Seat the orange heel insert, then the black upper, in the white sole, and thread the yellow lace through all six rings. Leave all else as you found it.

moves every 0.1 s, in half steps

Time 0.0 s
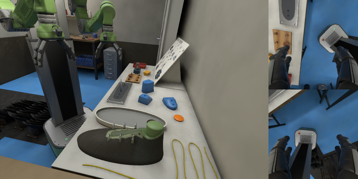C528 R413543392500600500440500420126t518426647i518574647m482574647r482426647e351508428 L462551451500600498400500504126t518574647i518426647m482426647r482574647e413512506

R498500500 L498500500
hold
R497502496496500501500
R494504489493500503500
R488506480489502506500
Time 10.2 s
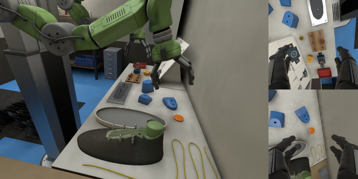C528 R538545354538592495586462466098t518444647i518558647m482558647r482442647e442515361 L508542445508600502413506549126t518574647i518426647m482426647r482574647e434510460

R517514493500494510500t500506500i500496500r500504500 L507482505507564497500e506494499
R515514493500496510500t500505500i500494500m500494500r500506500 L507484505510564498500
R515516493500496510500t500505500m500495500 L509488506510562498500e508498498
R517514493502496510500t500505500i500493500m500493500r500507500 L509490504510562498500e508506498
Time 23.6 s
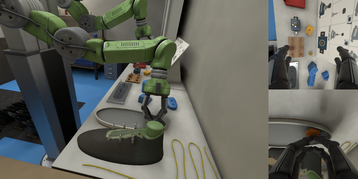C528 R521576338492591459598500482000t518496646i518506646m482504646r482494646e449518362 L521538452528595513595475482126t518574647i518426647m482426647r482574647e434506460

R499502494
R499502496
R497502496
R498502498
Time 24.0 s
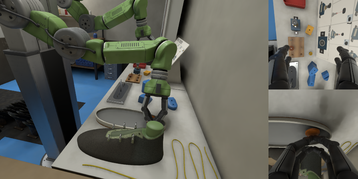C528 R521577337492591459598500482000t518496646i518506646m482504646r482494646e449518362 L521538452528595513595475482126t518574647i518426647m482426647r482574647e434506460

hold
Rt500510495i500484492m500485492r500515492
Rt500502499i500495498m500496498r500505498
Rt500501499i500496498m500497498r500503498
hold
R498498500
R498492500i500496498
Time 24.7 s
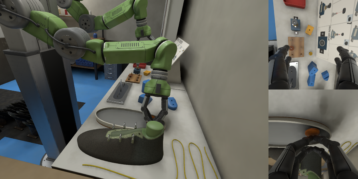C528 R521577337492591459598500482000t518494646i518507646m482505646r482493646e449518362 L521538452528595513595475482126t518574647i518426647m482426647r482574647e434506460

R498490500498498498500t500500499i500498499m500498499r500502499
R498490502t500498500i500501500m500501500r500500499
Rt500491500i500508500m500509500r500492500
R498498502t500493501i500506501m500507501r500495501
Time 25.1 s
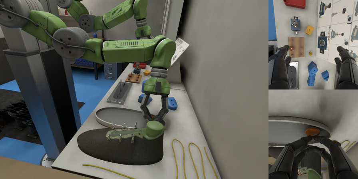C528 R521575338493590458599500483006t518489646i518510646m482510646r482489646e448518362 L521538452528595513595475482126t518574647i518426647m482426647r482574647e434506460

R498500502t500492500i500508500m500509500r500492501
R500498502t500497500i500504500m500504500r500497501
R500498502t500494500i500508500m500508500r500493500
R498498502t500496500i500503500m500504500r500497500
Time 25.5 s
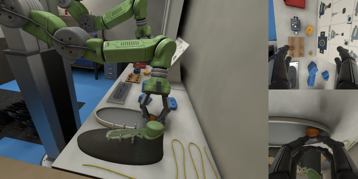C528 R521575338493590458599500483020t518482646i518518647m482517646r482483647e448518363 L521538452528595513595475482126t518574647i518426647m482426647r482574647e434506460

R497500505t500494500i500507500m500507500r500493500
Rt500497500i500502500m500502500r500497500
Rt500495500i500506500m500506500r500493500
R498498502t500498500i500502500m500502500r500498500
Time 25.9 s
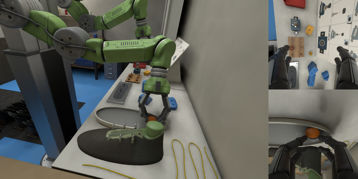C528 R521575339493590458599500483030t518476646i518523647m482523646r482477647e448518363 L521538452528595513595475482126t518574647i518426647m482426647r482574647e434506460

Rt500494500i500507500m500507500r500493500
R498498502t500492500i500509500m500509500r500491500
hold
hold
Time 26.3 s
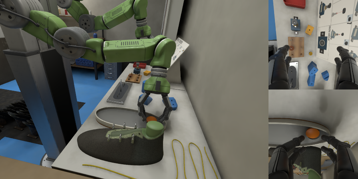C528 R521575339493590458599500483046t518469646i518531647m482531646r482469647e448518363 L521538452528595513595475482126t518574647i518426647m482426647r482574647e434506460

R498500500
hold
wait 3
R498504502
R498508502
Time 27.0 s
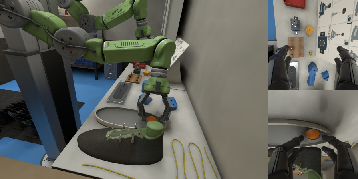C528 R521576339493590458599500483048t518468646i518532647m482532646r482468647e448518363 L521538452528595513595475482126t518574647i518426647m482426647r482574647e434506460

R497512505
R497510505
R498506502
hold
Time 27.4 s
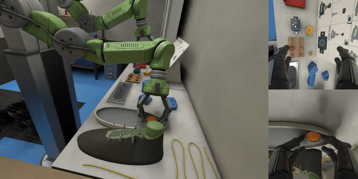C528 R521577340493590458598499483047t518468646i518531646m482532646r482468647e448518363 L521538452528595513595475482126t518574647i518426647m482426647r482574647e434506460

Ri500501500
Rt500503500i500498500m500498500r500503500
Rt500505500i500495500m500495500r500505500
Rr500505500
Rt500505500i500495500m500495500r500505500
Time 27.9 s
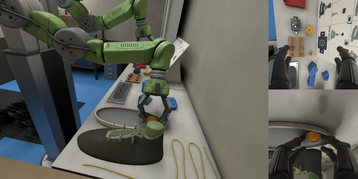C528 R521577340493590458598499483041t518472647i518529646m482529646r482471647e448518363 L521538452528595513595475482126t518574647i518426647m482426647r482574647e434506460

Rt500505500i500495500m500495500r500505500
Rt500505500i500495500r500505500
Ri500495500m500497500
Ri500496499m500497499r500503499
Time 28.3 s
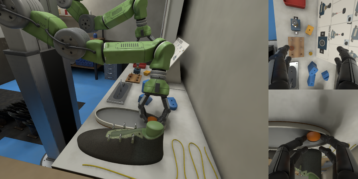C528 R521578340493590458599499483035t518476647i518528647m482524646r482477647e448518363 L521538452528595513595475482126t518574647i518426647m482426647r482574647e434506460

Rt500505498i500490497m500493498r500507497
Rr500507498
Rt500506498i500490498m500494499r500506499
Rt500506499
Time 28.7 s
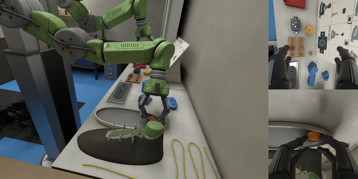C528 R521577340493590458599499483028t518478646i518523645m482517645r482483644e448518363 L521538452528595513595475482126t518574647i518426647m482426647r482574647e434506460

Rm500497500r500502500
Rt500504499i500493498m500497499r500503499
Ri500494498
R498500500t500501500i500496499m500501500r500499500
hold
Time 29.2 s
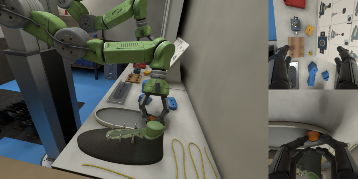C528 R521577340493590458599500483024t518481645i518521645m482515644r482486644e449518363 L521538452528595513595475482126t518574647i518426647m482426647r482574647e434506460

hold
hold
R498498500
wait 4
Rt501500500i500498500m500502501r500498501
Rt501494501i500504501m500509502r500491502
Rt500488501i500510501m500515502r500485502
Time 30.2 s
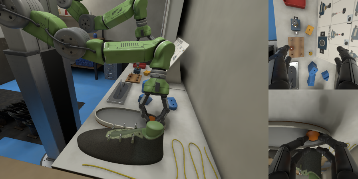C528 R521577340493590458599500483025t518480646i518521646m482518645r482482645e448518363 L521538452528595513595475482126t518574647i518426647m482426647r482574647e434506460

Rt500487501i500511501m500514501r500485501
Rt500489501
Rt500496500
hold
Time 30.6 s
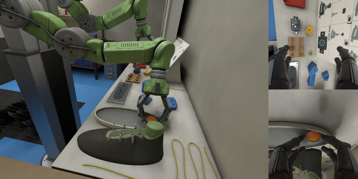C528 R521577340493590458599500483049t518467647i518531647m482532646r482468646e448518363 L521538452528595513595475482126t518574647i518426647m482426647r482574647e434506460

Rt500501500
R498502500
R498506500
R498508500i500501500
R498510500
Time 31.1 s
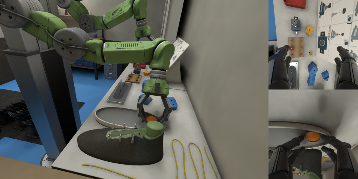C528 R521577340494590458598499483047t518467647i518531646m482532646r482467646e448518363 L521538452528595513595475482126t518574647i518426647m482426647r482574647e434506460

Ri500502500
Ri500503501
hold
R498508498
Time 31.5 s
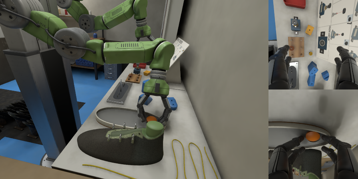C528 R521578340493590458599499483047t518468647i518531646m482532646r482467646e449518363 L521538452528595513595475482126t518574647i518426647m482426647r482574647e434506460

Ri500503501
Ri500504501
hold
hold
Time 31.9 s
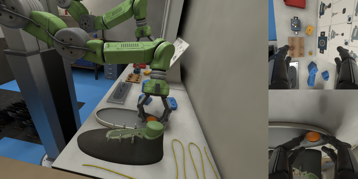C528 R521578340493590458599499483047t518468647i518531646m482532646r482467646e449519363 L521538452528595513595475482126t518574647i518426647m482426647r482574647e434506460

Rt500503500i500498500m500497500r500503500
Rt500505500i500496500m500495500r500508500
Rr500510500
Rt500505500i500495500m500496500r500504500
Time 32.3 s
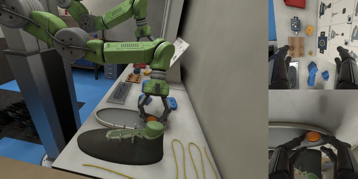C528 R521578340493590458599499483046t518469647i518531647m482528646r482475646e449518363 L521538452528595513595475482126t518574647i518426647m482426647r482574647e434506460

Rt500506500m500496500r500504500
Rm500496500
Rt501506499i500501500m500496500
Rt501502499i500499500m500499500
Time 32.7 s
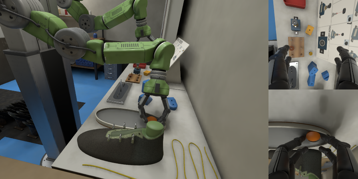C528 R521578340493590458599500483042t518472647i518530646m482523646r482477646e449518363 L521538452528595513595475482126t518574647i518426647m482426647r482574647e434506460

Rt501509498i500489498m500491498r500509498
Rt500515496i500480495m500483494r500518494
Rt500518494i500475492m500479492r500522491
Rt500513496i500484495m500489496r500511496
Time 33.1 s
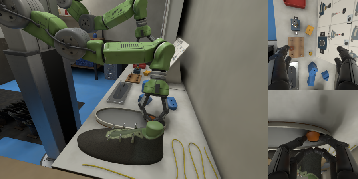C528 R521578340493590458599500483030t518477646i518523645m482507641r482494640e449519363 L521538452528595513595475482126t518574647i518426647m482426647r482574647e434506460

Rt500508498i500491498m500502502r500498502
Rt500505500i500495500m500507504r500493504
hold
hold
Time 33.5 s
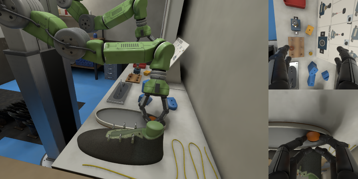C528 R521578340493590458599499483032t518477647i518524646m482513644r482488644e449518363 L521538452528595513595475482126t518574647i518426647m482426647r482574647e434506460

R498504498t500504499i500496499m500504501r500496501
Rt501503499i500497500m500504501r500496501
R497502496t501502499i500498500m500505501r500495501
R497502493i500499500r500496501
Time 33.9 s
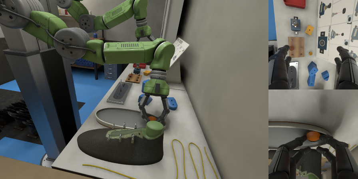C528 R521578340493590458599499483033t519476646i518525646m482517645r482484645e449518363 L521538452528595513595475482126t518574647i518426647m482426647r482574647e434506460

R498502490t500502500m500503501
R498502488t500504499i500496499m500499500r500501500
R497504486t500507498i500492498m500495498r500505498
R497504486
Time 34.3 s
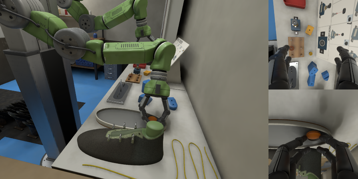C528 R521578338493590458599500483030t519477646i518524646m482516645r482485644e449519363 L521538452528595513595475482126t518574647i518426647m482426647r482574647e434506460

R497502486t500505499r500504499
R498504488
Ri500496499r500500501
Rt500502500i500498500m500502501r500498501
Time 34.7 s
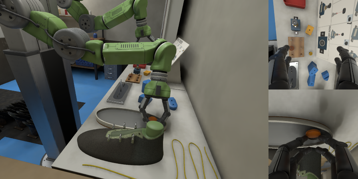C528 R521578336493591458599500483027t519478646i518521645m482514644r482487644e449519362 L521538452528595513595475482126t518574647i518426647m482426647r482574647e434506460

Rt500501500i500500501m500503501r500496501
Ri500501501m500504502r500496501
Rt499500500i500502500m500504501r500496501
Ri500502500m500503501
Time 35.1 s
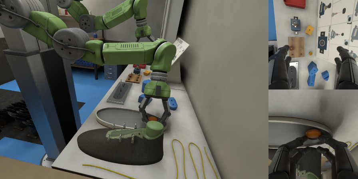C528 R521578336493590458599499483028t518478646i518522645m482518645r482483645e449519362 L521538452528595513595475482126t518574647i518426647m482426647r482574647e434506460

R498502498t500499501m500503501r500497501
R498498500500502500500i500502501
R498494500504504499500t500501500i500500501m500499500r500501500
R498490502509508496500t500501500i500500501m500499500r500501500
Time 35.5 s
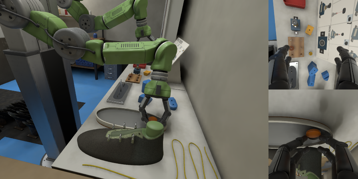C528 R521577336493591460598500481029t518478646i518523646m482520646r482482646e449518362 L521538452528595513595475482126t518574647i518426647m482426647r482574647e434506460

R499488504515512493500t500502500i500499500m500500499r500499500
R499492506521518492500t500499500m500503500r500495500
R499496506525520491500
R499498504515514495500m500503501
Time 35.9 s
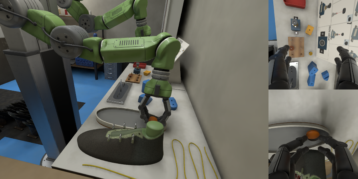C528 R521576338494597475595498469029t518478646i518522646m482521646r482478646e448517360 L521538452528595513595475482126t518574647i518426647m482426647r482574647e434506460

Ri500500501
hold
hold
R498498500504502499500
R498498502507506497500
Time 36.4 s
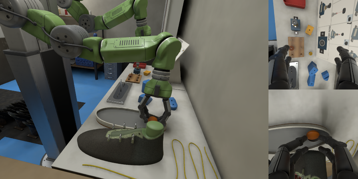C528 R521576338494597476595498467029t518477646i518522647m482522647r482477646e448516360 L521538452528595513595475482126t518574647i518426647m482426647r482574647e434506460

R499498504513512493500
R499498506519516492500
R499498506523518492500
R501498506525518491500
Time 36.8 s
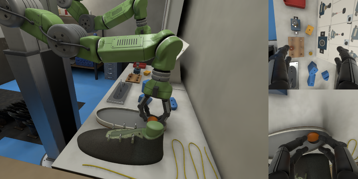C528 R522576340497599489590498457029t518477646i518522647m482522647r482477646e447516358 L521538452528595513595475482126t518574647i518426647m482426647r482574647e434506460

R501498506521516492500
R499498504513512495500
hold
R498498500502502500500
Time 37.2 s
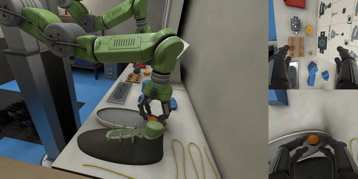C528 R522576341500600499586500450029t518477646i518522647m482522647r482477646e447515357 L521538452528595513595475482126t518574647i518426647m482426647r482574647e434506460

hold
hold
R498500500
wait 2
R498504500
R498510500
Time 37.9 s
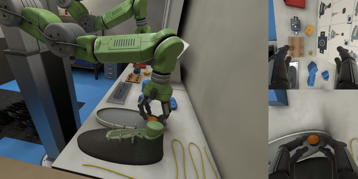C528 R522576341500600500586500449029t518477646i518522647m482522647r482477646e447515357 L521538452528595513595475482126t518574647i518426647m482426647r482574647e434506460

R498514500
R498514500
R498512500
R498508500t500501500i500498499m500498500
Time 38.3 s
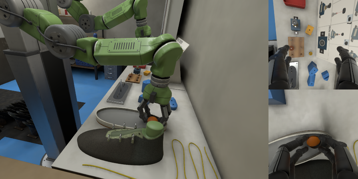C528 R522579341500600500586500450029t518477646i518522647m482522647r482477646e447516357 L521538452528595513595475482126t518574647i518426647m482426647r482574647e434506460

Ri500496499m500497499r500501500
R498502498t500505498i500491497m500491497r500508498
R497500496t500509497i500485495m500486495r500514496
R497500494t500511497i500484495m500485495r500516495
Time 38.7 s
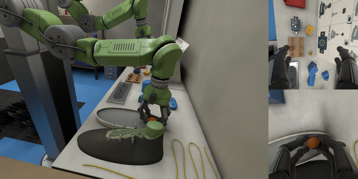C528 R522580341500600500586500449018t518482645i518516645m482514644r482483645e446516357 L521538452528595513595475482126t518574647i518426647m482426647r482574647e434506460

R497498494t500506499i500489497m500492498r500510497
R499498494t500505498i500487495r500510496
R499500494t500505498m500499499r500510496
R499500494i500486494m500499499
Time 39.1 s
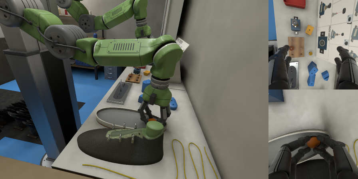C528 R522580340500600500586500449016t518485644i518517646m482506642r482484645e447516356 L521538452528595513595475482126t518574647i518426647m482426647r482574647e434506460

hold
hold
hold
hold
Rt500503499i500486495m500501501r500509497
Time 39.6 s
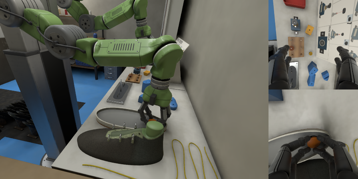C528 R522580339500600500586500449016t518485644i518518646m482506641r482485644e447516356 L521538452528595513595475482126t518574647i518426647m482426647r482574647e434506460

Rt500501500i500492497m500505503r500504499
R498500502t500496502i500499500m500512505r500498501
Rt500494502i500504501m500514505r500495502
Rt500494502m500511503r500494502
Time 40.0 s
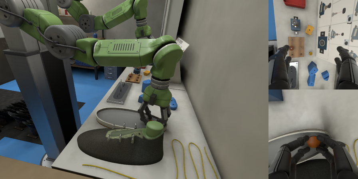C528 R522580339500600500586500449021t519481646i518518646m482517646r482482646e447516356 L521538452528595513595475482126t518574647i518426647m482426647r482574647e434506460

R498498500i500505501
R498496500t500504500i500497500m500496500r500504500
Rm500495500r500505500
R500498500t500505500i500495500r500505500
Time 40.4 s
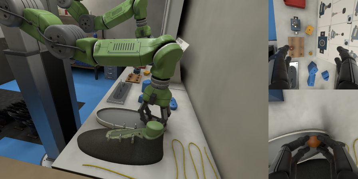C528 R522579339500600500586500449017t519484646i518517646m482516646r482483646e447516356 L521538452528595513595475482126t518574647i518426647m482426647r482574647e434506460

Rt500503499i500496499m500496499r500504499
Rt500510496i500485494m500485494r500515494
Rt500501500i500499500m500499500r500501500
R498494500t500499501i500501501m500501501r500500501
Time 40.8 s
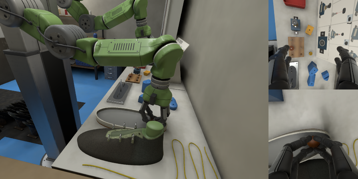C528 R522579339500600500586500449005t519489645i518510644m482509644r482490644e447516356 L521538452528595513595475482126t518574647i518426647m482426647r482574647e434506460

R498480500t500495501i500506502m500507502r500494502
R498462498t500495501i500506501m500507501r500493501
R493444495500504500500t500489501i500512501m500512501r500487501
R490428490500508500500t500495501i500506501m500506501r500494501
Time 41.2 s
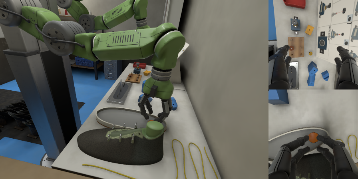C528 R521570339500600499585499448024t519479647i518519646m482519646r482480646e446514356 L521538452528595513595475482126t518574647i518426647m482426647r482574647e434506460

R486414482500514500500t500493500i500508500m500508500r500492500
R484410479500516502500t500497500i500503500m500504500r500497500
R484422481500516502500t500492500i500508500m500508500r500492500
R487442486500512502500t500488500i500512500m500512500r500488500
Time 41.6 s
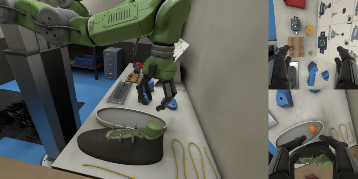C528 R519554335501600500579499439037t519473647i518526646m482526647r482474647e445506355 L521538452528595513595475482126t518574647i518426647m482426647r482574647e434506460

R493472493t500488500i500513500m500513500r500487500
R498490498
hold
hold
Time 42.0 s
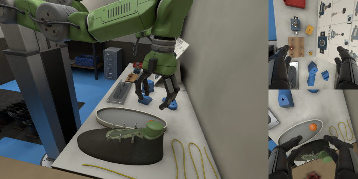C528 R518551334500600500579500438058t519463647i518537646m482537646r482463647e446504355 L521538452528595513595475482126t518574647i518426647m482426647r482574647e434506460

hold
R496492501e502504500
R498484500e504504499
R498474500e504498499
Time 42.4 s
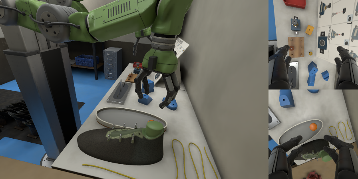C528 R518550334500600500579500438058t519463647i518537646m482538646r482463646e446504355 L521538452528595513595475482126t518574647i518426647m482426647r482574647e434506460

R498466500e504488499
R498470500e504488499
R500478500e504494499
Re504498499
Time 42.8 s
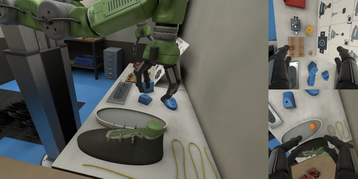C528 R518544334500600499579500438058t519463647i518537646m482538646r482463646e447502355 L521538452528595513595475482126t518574647i518426647m482426647r482574647e434506460

R498496500
hold
hold
hold
B495495500
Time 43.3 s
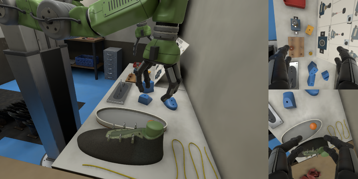C528 R518544334500600500579500438058t519463647i518537646m482538646r482463646e447502354 L521538452528595513595475482126t518574647i518426647m482426647r482574647e434506460

B487486499
B477476498
R488496492502500498500 B469467496
B462460496
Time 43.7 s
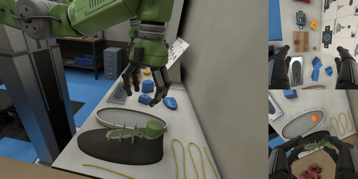C528 R506544325500600500578500438058t519463647i518537646m482538646r482463646e436502347 L510538443527595513595475482126t518574647i518426647m482426647r482574647e424506453

B458455495
B456453495
B457454495
B460457496
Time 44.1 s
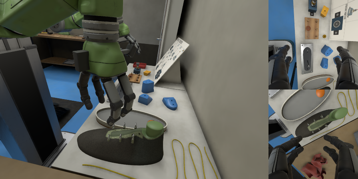C528 R482544307500600500577500437058t519463647i518537646m482538646r482463646e414502331 L488538425528595513595475480126t518574647i518426647m482426647r482574647e403506437

B465462497
B471469497
B479478498
B488488499
